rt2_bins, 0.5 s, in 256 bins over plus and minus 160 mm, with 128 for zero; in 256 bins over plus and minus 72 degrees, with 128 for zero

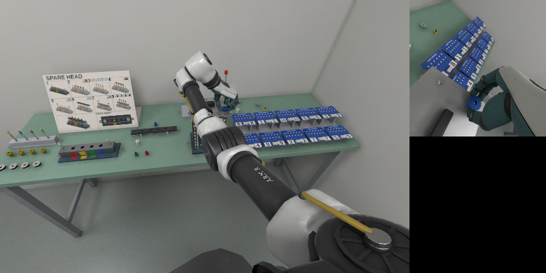R 584 -412 243, 0 -1 -100, -31 -95 0, 20, tips 15 28 124, 25 63 126, 6 63 125, -10 42 56, -22 42 51. Base. Head -28 45. Camera 69 -43 713, 62 -33 -71, -47 -88 0

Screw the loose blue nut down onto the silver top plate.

0 128 128 128 128 128 189 163 125 112 131 129 144 130 128 139 130 128 126 130 127 127 129 128 128 128 128 128
